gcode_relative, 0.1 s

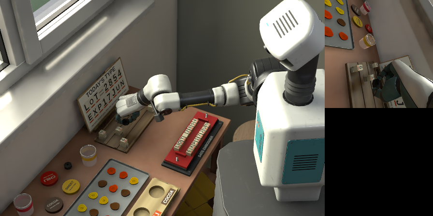R 452 -450 75, 14 -33 -93, 97 21 8, 11, tips 14 29 124, 15 64 125, 6 45 63, -10 42 56, -22 42 51. Base. Camera 333 821 1275, -1 -74 -67, -100 2 -1

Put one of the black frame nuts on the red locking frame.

G91 G1 X-2.2 Y-1.0 Z-0.8 A0.0 B0.0 C0.0 S0.0
M100 (thumb) -0.3 -4.9 1.3
M100 (index) -0.4 5.7 1.8
M100 (ring) 0.0 1.1 -1.3
